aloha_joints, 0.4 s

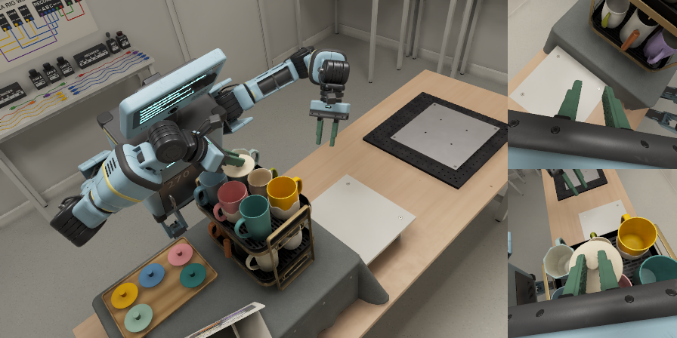R joints 141 27 -76 85 -52 75 -14, 459 0 599, 8 69 -72, 99 -13 -1, 17. L joints 143 69 -97 101 -57 80 -29, 478 309 452, 24 -52 -82, -91 -42 0, 31. Torso joints 449. Base. Camera 1081 -349 1237, -61 38 -69, 65 74 -16
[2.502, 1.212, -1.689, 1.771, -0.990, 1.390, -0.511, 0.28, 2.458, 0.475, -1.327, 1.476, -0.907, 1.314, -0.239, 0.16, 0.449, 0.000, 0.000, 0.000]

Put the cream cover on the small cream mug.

[2.506, 1.211, -1.687, 1.771, -0.988, 1.392, -0.510, 0.28, 2.455, 0.394, -1.410, 1.507, -0.978, 1.169, -0.155, 0.00, 0.448, 0.000, 0.000, 0.000]
